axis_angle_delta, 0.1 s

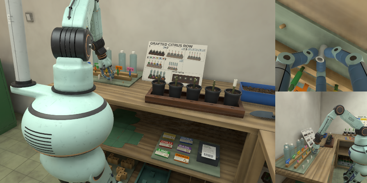R 524 149 44, 28 -19 -94, 11 98 -17, 13, tips 0 -15 147, 13 7 147, -12 7 148. Base. Camera -594 -481 474, 86 33 -39, 36 -93 2

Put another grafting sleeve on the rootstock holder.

position: 0.0 0.0 0.1; gripper: 0.0; thumb: 0.0 0.6 -0.2; index: -0.8 -0.5 -0.5; middle: 0.8 -0.5 -0.5
base: 0.0 0.0 0.0
